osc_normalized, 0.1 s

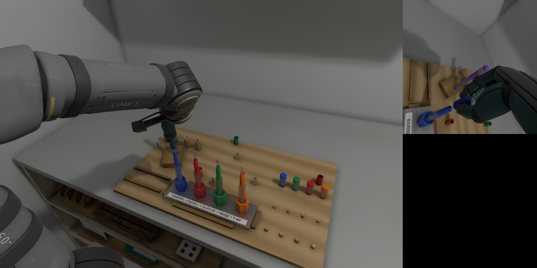R 401 92 993, 2 2 -100, 71 70 3, 7, tips 13 29 104, 21 49 105, 5 47 105. Base. Camera 23 -215 1354, 69 42 -59, 46 -89 -9

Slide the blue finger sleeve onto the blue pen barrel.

[0.002, -0.002, -0.039, 0.000, 0.000, 0.000, 1.00, 0.000, 0.000, 0.000, 0.000, 0.000, 0.000, 0.000, 0.000, 0.000, 0.000, 0.000, 0.000]
